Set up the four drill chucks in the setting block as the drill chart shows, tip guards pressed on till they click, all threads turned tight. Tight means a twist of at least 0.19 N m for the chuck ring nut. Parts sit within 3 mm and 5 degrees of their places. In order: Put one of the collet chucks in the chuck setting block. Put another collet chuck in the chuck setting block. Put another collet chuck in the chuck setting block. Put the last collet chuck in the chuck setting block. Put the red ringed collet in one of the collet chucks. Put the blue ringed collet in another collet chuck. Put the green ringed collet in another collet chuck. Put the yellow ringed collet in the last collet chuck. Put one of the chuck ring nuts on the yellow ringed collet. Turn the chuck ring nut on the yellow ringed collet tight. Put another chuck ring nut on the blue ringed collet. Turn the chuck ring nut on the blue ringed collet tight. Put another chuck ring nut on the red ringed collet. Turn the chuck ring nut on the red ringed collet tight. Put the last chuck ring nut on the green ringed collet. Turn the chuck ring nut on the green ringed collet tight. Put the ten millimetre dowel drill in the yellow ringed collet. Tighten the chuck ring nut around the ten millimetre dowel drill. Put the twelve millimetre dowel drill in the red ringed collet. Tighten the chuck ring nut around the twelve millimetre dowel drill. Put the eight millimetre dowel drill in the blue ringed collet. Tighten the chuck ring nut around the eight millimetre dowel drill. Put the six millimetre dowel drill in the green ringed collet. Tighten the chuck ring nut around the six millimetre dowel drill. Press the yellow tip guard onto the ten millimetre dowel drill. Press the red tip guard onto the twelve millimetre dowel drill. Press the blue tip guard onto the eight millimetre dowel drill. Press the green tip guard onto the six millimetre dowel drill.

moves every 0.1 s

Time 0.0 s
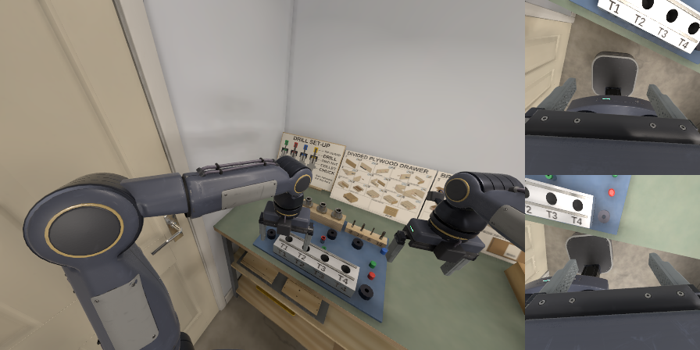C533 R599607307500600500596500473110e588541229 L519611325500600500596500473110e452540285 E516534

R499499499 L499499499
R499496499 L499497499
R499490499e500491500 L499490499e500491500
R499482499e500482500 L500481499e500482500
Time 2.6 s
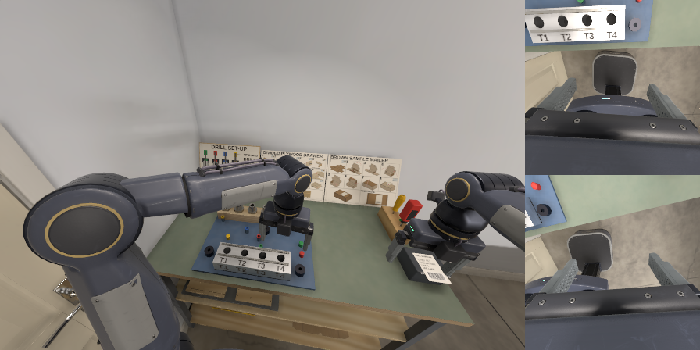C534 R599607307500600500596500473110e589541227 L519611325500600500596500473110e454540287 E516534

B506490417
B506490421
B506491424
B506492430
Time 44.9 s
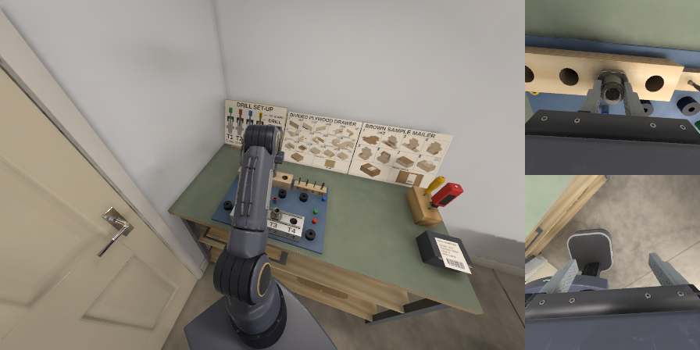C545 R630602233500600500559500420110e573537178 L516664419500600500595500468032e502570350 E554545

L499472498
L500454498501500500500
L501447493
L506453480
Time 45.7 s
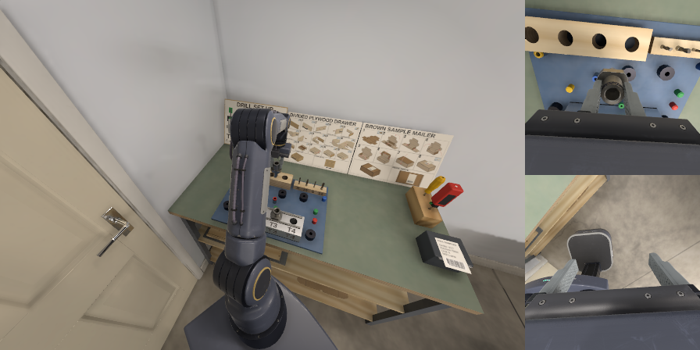C545 R629602233500600500559500420110e573536178 L521642401500600501595500468032e498550333 E554545

L515499447
L514499447
L514499447
L514498448
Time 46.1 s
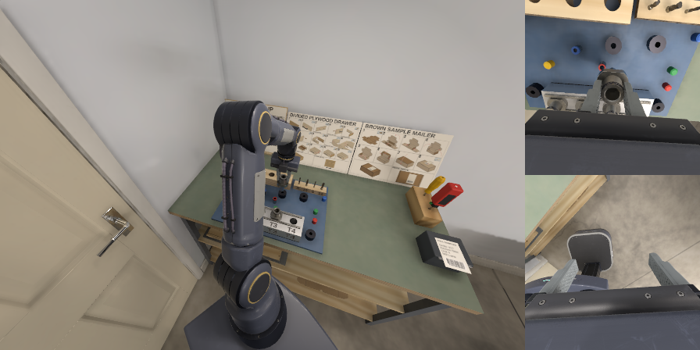C545 R630602233500600500559500420110e573536178 L527642382500600501595500468032e494542321 E554545

L515499447
L515499448
L514500447
L513501452
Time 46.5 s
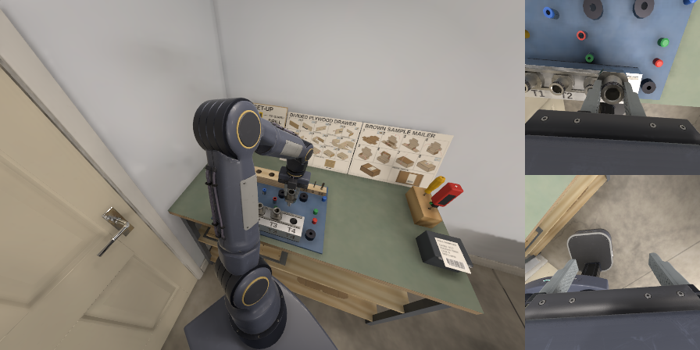C545 R630602233500600500559500420110e573537178 L534643358500600501595500468032e488538313 E554545

L511504457
L507508473
L503512489
L500509498
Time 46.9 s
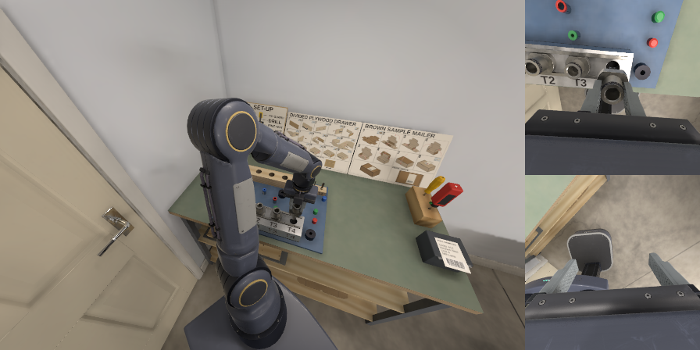C545 R630602233500600500559500420110e574537179 L537646346500600501595500468032e488537312 E554545

L499505500
hold
hold
hold
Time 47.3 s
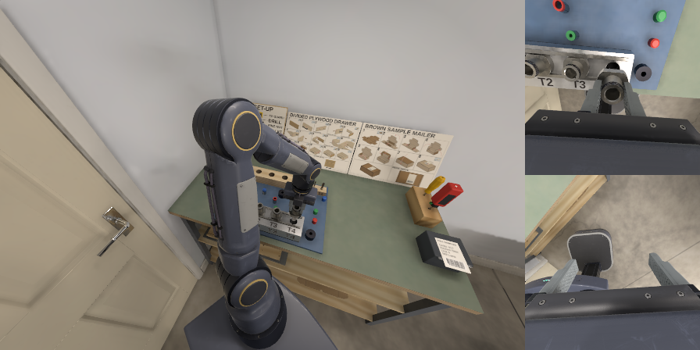C545 R630602233500600500559500420110e573536178 L537648346500600500595500468032e489537312 E554545

L500504499
L500510499
L499517499
L499520500
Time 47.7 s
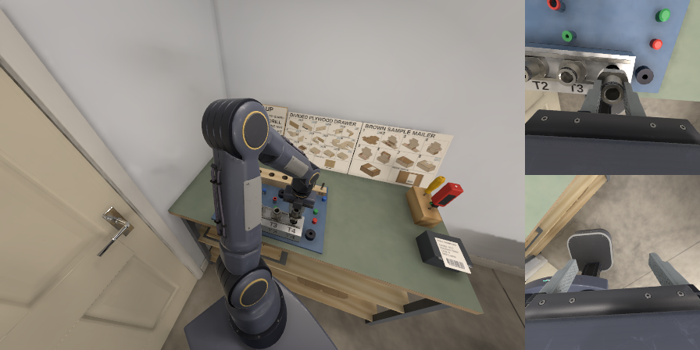C545 R630602233500600500559500420110e573537178 L537654346500600500595500468032e492538314 E554545

L499519500
L499515499
L499508499
L499503499
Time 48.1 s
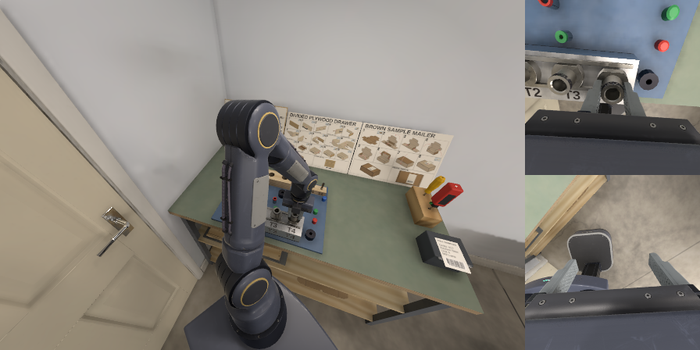C545 R630602233500600500559500420110e573536178 L537660346500600500595500468032e497540318 E554545

hold
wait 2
L500499499
L500500499
L500502499
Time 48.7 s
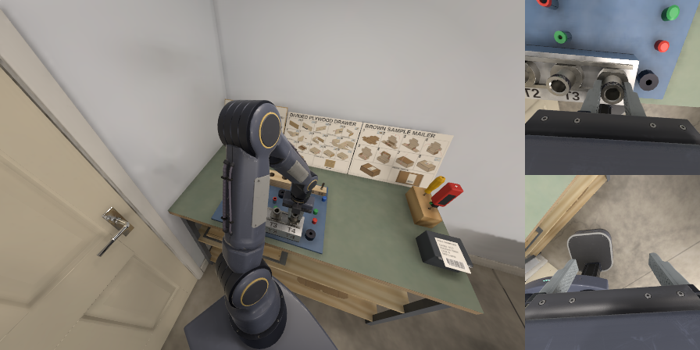C545 R630602233500600500559500420110e573536178 L537661346500600500595500468032e498540318 E554545

L499502499
L499502499
L499502500
L499502500
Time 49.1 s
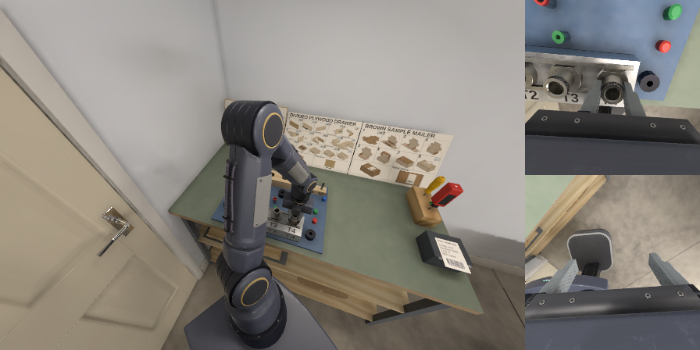C545 R630602233500600500559500420110e573536178 L537663346500600500595500468032e499541319 E554545

L499502499
hold
L499499499
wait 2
L499500499500500500514
hold
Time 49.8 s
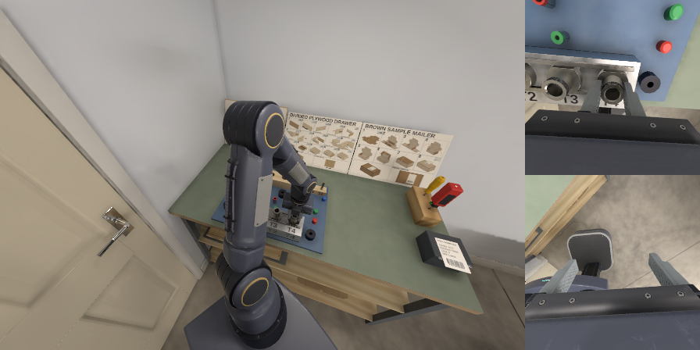C545 R630602233500600500559500420110e573537178 L537663346500600500595500468032e500541319 E554545

hold
hold
hold
hold
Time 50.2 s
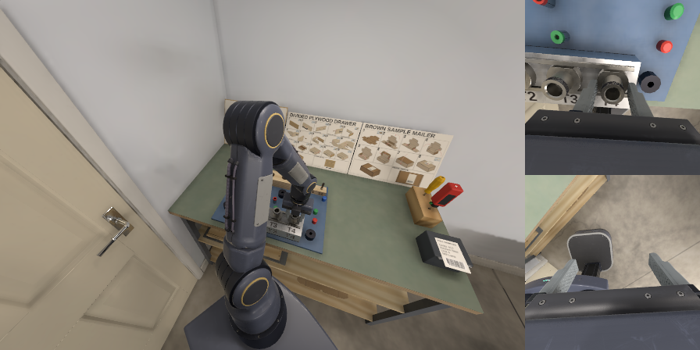C545 R630602233500600500559500420110e573537179 L537663346500600500595500468046e500541320 E554545

L500492500
L500478500
L498463503
L494453509
